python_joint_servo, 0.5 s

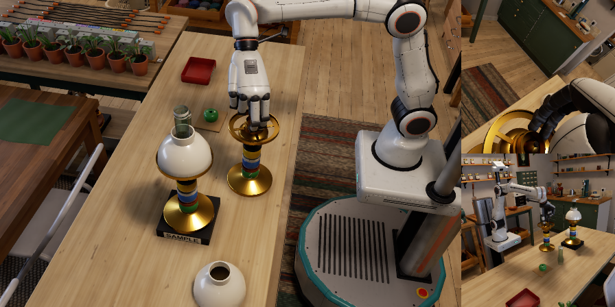R joints -8 16 82 1 109 -138, 544 193 267, 1 0 -100, -31 95 0, 42, tips 22 35 176, 34 98 178, 9 98 177, -14 61 80, -31 59 72. Torso joints 439. Base. Camera 459 1119 1052, 11 -70 -71, -98 -18 2
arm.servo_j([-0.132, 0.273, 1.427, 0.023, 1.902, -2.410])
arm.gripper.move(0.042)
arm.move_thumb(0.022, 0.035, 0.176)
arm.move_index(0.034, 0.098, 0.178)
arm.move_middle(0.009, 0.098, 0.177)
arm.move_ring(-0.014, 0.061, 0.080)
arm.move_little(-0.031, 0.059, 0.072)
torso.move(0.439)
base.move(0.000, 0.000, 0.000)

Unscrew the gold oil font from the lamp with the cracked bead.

arm.servo_j([-0.158, 0.381, 1.279, -0.157, 2.162, -2.703])
arm.gripper.move(0.046)
arm.move_thumb(0.022, 0.032, 0.177)
arm.move_index(0.035, 0.099, 0.178)
arm.move_middle(0.009, 0.100, 0.177)
arm.move_ring(-0.014, 0.062, 0.079)
arm.move_little(-0.030, 0.059, 0.073)
